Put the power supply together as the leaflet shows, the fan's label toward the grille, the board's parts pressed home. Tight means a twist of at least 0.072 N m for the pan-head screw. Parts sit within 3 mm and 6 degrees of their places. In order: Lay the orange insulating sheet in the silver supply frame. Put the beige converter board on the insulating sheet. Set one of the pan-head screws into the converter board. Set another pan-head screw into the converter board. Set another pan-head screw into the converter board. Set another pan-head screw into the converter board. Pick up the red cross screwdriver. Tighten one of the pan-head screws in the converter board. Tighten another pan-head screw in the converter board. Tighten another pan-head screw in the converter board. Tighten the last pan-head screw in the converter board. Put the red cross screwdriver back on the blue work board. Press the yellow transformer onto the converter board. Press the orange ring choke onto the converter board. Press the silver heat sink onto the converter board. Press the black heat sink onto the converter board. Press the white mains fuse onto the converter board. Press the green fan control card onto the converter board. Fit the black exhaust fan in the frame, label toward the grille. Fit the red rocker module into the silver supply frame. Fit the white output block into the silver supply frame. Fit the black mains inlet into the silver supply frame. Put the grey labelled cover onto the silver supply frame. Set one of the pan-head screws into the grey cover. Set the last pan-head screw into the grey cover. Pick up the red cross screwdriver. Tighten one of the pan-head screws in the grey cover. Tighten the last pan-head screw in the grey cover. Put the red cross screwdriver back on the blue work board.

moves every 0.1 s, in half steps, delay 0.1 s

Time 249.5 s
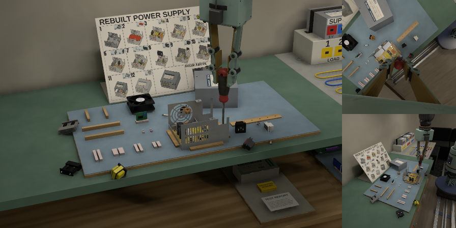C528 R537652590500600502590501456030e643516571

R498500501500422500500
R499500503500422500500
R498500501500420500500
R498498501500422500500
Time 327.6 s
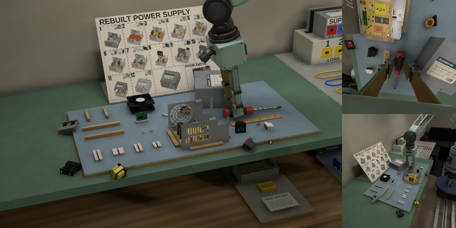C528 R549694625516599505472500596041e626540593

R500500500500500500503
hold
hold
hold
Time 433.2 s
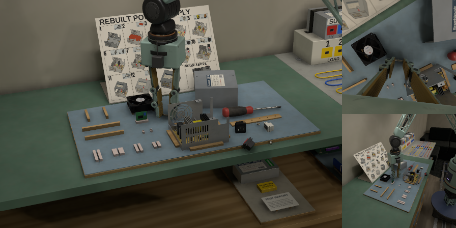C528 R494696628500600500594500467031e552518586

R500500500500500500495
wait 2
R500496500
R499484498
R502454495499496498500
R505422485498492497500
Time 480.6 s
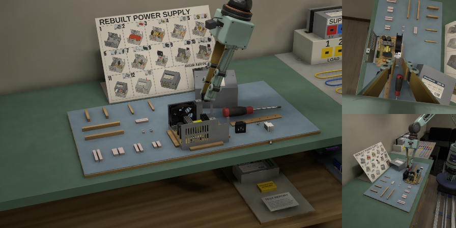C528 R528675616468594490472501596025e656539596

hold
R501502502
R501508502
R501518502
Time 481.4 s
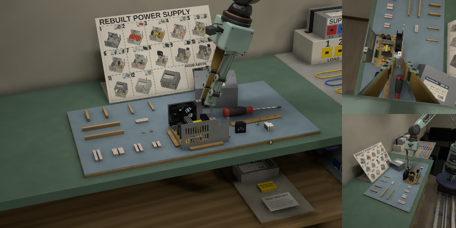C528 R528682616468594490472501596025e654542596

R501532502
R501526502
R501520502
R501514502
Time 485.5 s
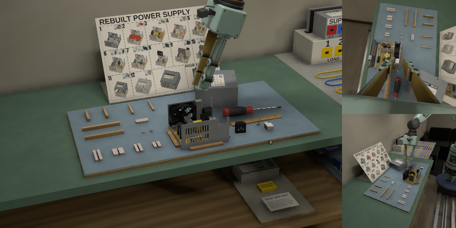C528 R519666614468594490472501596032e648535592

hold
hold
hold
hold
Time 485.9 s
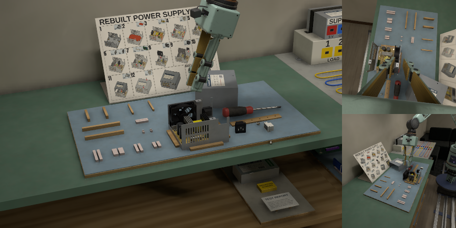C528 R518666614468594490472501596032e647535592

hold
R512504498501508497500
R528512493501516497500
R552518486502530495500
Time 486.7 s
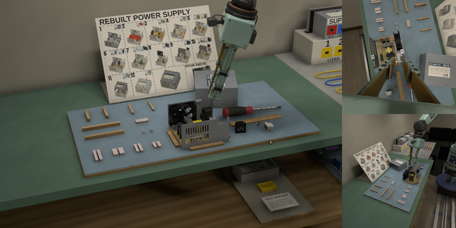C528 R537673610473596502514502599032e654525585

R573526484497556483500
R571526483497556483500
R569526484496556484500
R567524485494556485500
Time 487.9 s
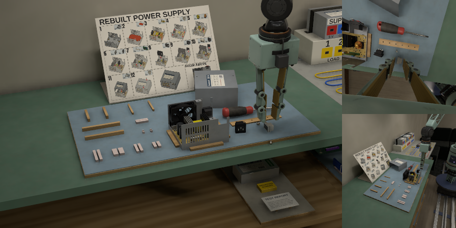C528 R573688602499600501596500528032e656522582

hold
hold
hold
hold
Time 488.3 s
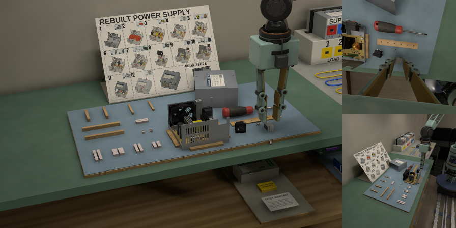C528 R573689602500600500596500527032e656522582

hold
hold
R500518500500502500500
R500534500
R500538500
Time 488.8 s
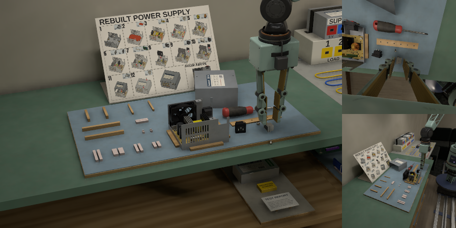C528 R573693602500600500597500526032e654524583

R502526499
R500514500
hold
hold
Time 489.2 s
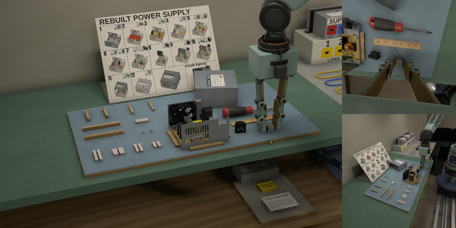C528 R573696602500600500597500526032e652526583

R500500500500500500483
hold
hold
hold
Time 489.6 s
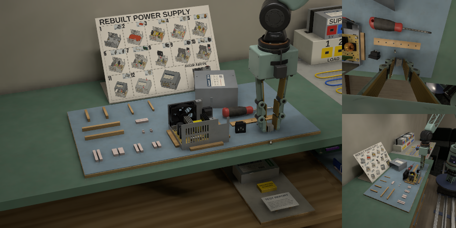C528 R573696602500600500597500526020e652526583

hold
hold
R500500500500500500494
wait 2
R500494500
R500486500500498500500
R491466496500484500500
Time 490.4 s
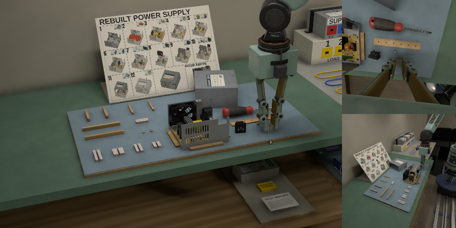C528 R573695602500600500596500526019e653525583

R480448493500470500500
R466442485499454498500
R456448479499444498500
R447454475500440500500
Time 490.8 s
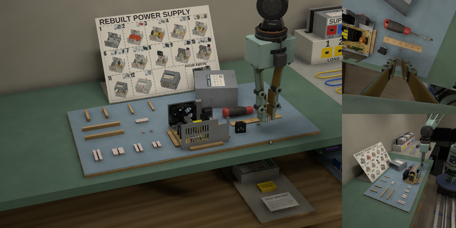C528 R568684600500600500586500551019e655523580

R444456474500438500500
R441462474500436500500
R440468475498438501500
R440472475499438503500
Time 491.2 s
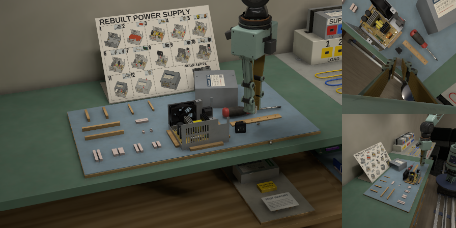C528 R555675594501600500553499585019e651526576

R441476474499438503500
R444482474499438503500
R445492476499438503500
R450502478499440503500
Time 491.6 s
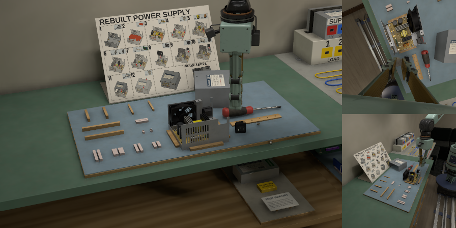C528 R543670589501600500507500600019e645532573

R460512482499448503500
R476518491499466503500
R489518497499482503500
R497512499
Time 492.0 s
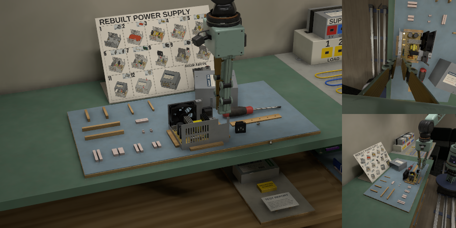C528 R536672585501600500475500597019e641537572

hold
R500500500
hold
hold
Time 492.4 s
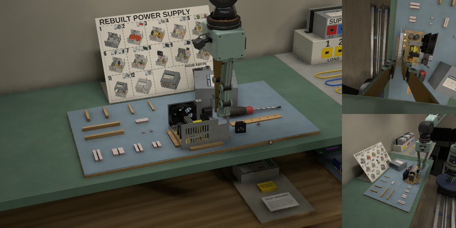C528 R535673585500600500473500596019e641537572

hold
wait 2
R502506499500498500500
R503512501500496500500
R501512502
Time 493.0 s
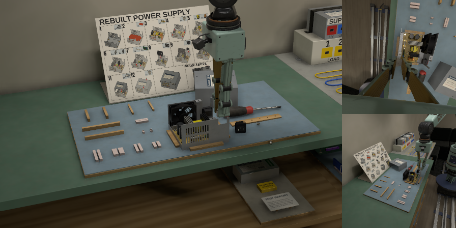C528 R536674585500600500472500596019e641538572

R500508500
hold
hold
hold
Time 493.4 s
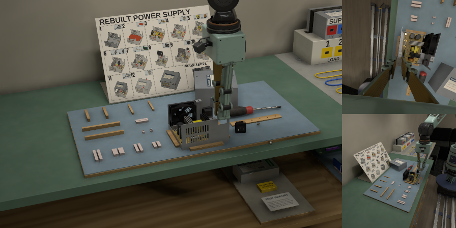C528 R536676585500600500472500596019e640538572

hold
hold
hold
R502500499
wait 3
R500506500
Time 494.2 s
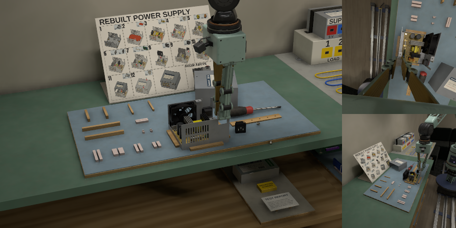C528 R536676585500600500472500596019e641538572

R500512500
R502518499
R502518499
R503514501
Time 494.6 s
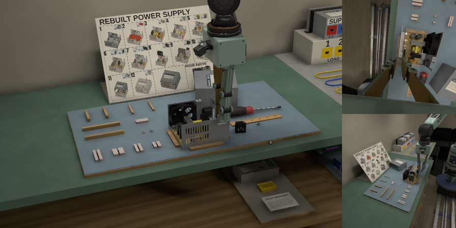C528 R536679585499600500472500596019e640539572

R500510500
hold
R500504500
hold
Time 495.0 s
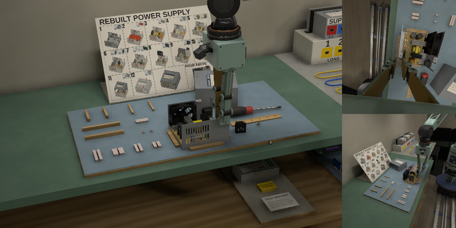C528 R536680585500600500472500596019e639540572

hold
R500502500500500500510
R500502500500500500508
hold
hold
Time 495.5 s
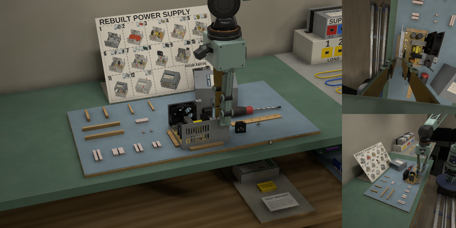C528 R536681585500600500472500596029e639540572

hold
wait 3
R500494500
R500488500
R500478500
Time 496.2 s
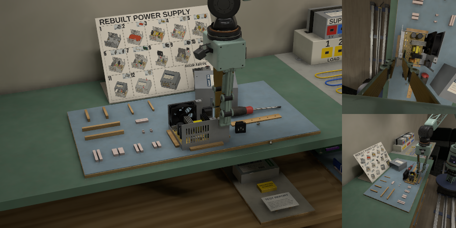C528 R536680585500600500472500596027e640539572

R504470502
R519460517500506500500
R536460535500512500508
R553484553499516498500
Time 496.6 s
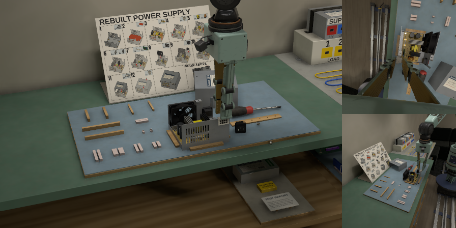C528 R539673587499600500475500597027e645533574

R560516560499518498500
R549550550501514497500
R532564532501510497500
R516558516501506497500
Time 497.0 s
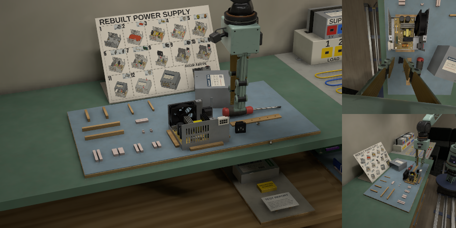C528 R550678599499600499486500599035e647531580

R509536508502504499500
R504514502
hold
hold
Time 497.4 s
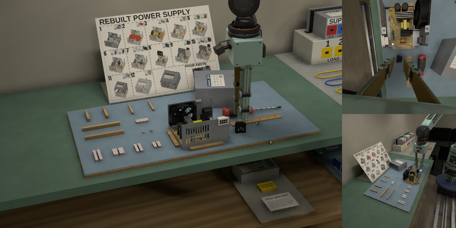C528 R551685601500600500488500599035e646533581

hold
hold
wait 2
R500518500
R500536500
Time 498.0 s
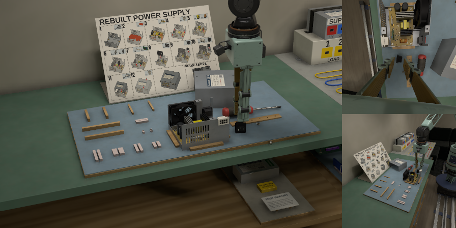C528 R551686600500600500488500599036e646533581

R498540501
R500526500
R500514500
hold
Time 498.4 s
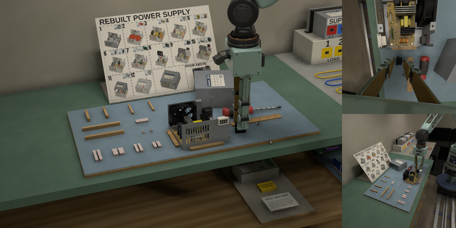C528 R551693601500600500488500599035e643537581

hold
R500498500500500500481
hold
hold
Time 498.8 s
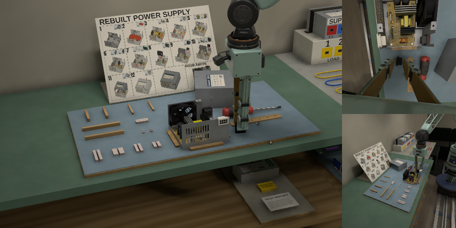C528 R551692601500600500488500599022e643537581

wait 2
R502500499500500500494
hold
R500500500
hold
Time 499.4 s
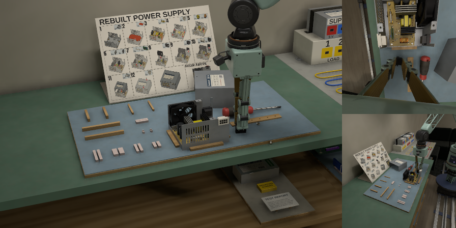C528 R551692600500600500488500599021e643536581

hold
R500496500
R500488500500502500500
R498474501500514500500
R495462503500528500500
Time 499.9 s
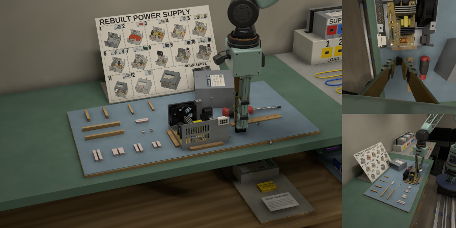C528 R551691600500600500490500600021e644535581

R491460508499544498500
R484466509499556498500
R483470510499560498500
R483472510500562500500
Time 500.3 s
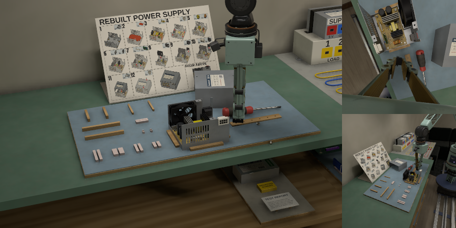C528 R549683602501600500526500596021e645534582

R483474510501562502500
R481476511501560502500
R481476511500560500500
R479478512500560500500
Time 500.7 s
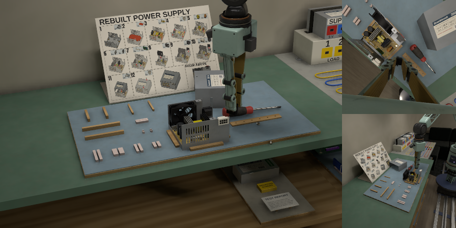C528 R545677604500600500567500574021e645535583

R479480512500560500500
R479480512500560500500
R479482512500562500500
R479484512502562499500
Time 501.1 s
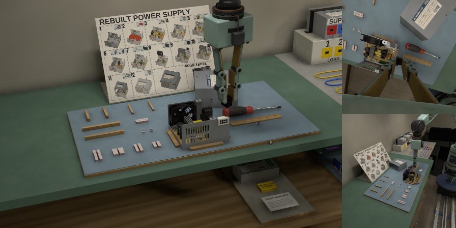C528 R540672607501600499594500535021e643537584

R479486512503560501500
R479486512501560502500
R480486514501560502500
R480488514500560500500
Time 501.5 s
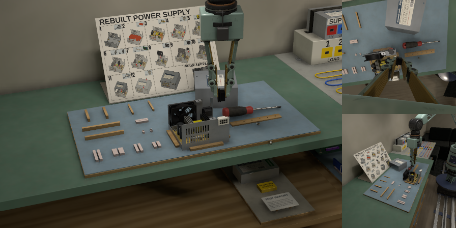C528 R535668610501600500599499489021e641540585

R479490512500562500500
R479492512500562500500
R481494511501560502500
R481496511501560502500
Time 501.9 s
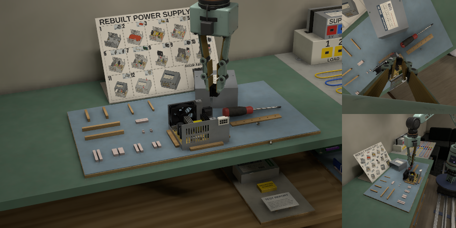C528 R531666612501600499583499445021e639544587

R483500510501562502500
R483504510500560500500
R486508508500558500500
R488512507500552500500
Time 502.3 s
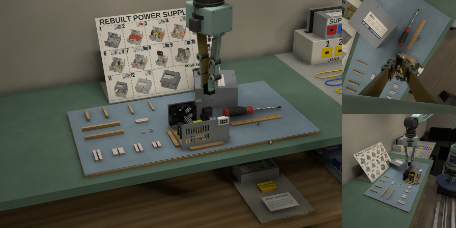C528 R527666614501600499549499413021e636548588

R493516504501536502500
R497518502501516502500
R500510500
R500502500500502500500
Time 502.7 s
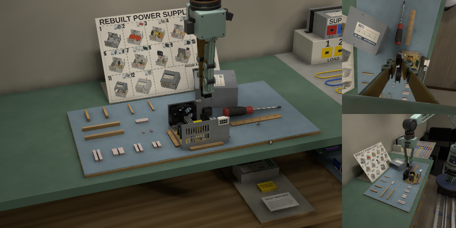C528 R526670615500600499529499404021e635550589

hold
R500500500
hold
hold
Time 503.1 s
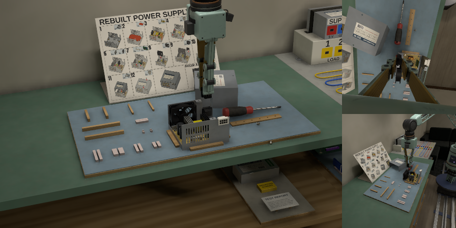C528 R526670615501600499528499404021e635550589

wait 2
R499506498501498502500
R499512498
R499512498
R500508500
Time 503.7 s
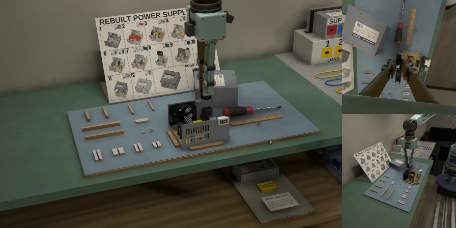C528 R526672615500600500529500404021e635550588

hold
hold
R500500500
R500498500
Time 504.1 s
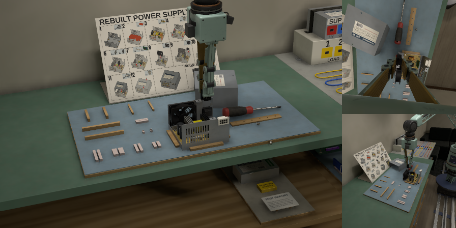C528 R526672615500600500529500404021e635550588

R500496500
R502498499
R502504499
R500508500
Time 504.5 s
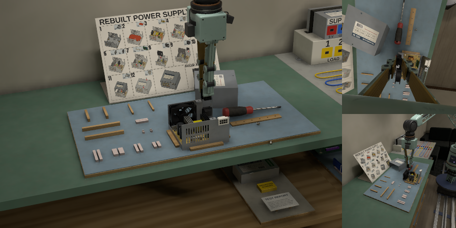C528 R526671615500600500529500404021e635550588

hold
hold
hold
R500504500
R500510500
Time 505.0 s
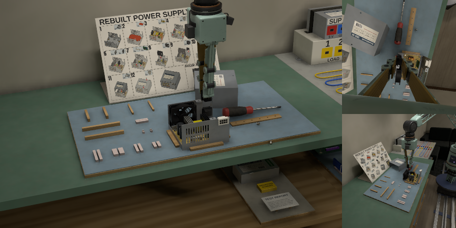C528 R526672615500600500529500404021e635550589

R500520500
R500526500
R500526500
R500522500
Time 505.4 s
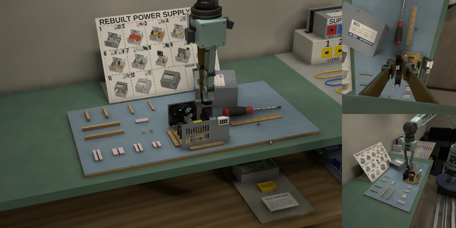C528 R526677615500600500529500404021e634552589

R500516500
R500510500
hold
hold
